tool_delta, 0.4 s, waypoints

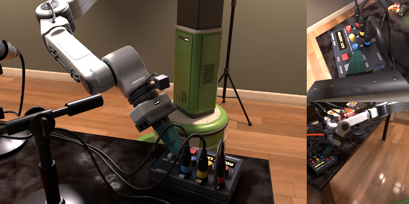R 52 365 553, 54 71 -45, -64 0 -76, 0. Camera 436, 0 42 91, 100 0 0

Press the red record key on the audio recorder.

R512462509
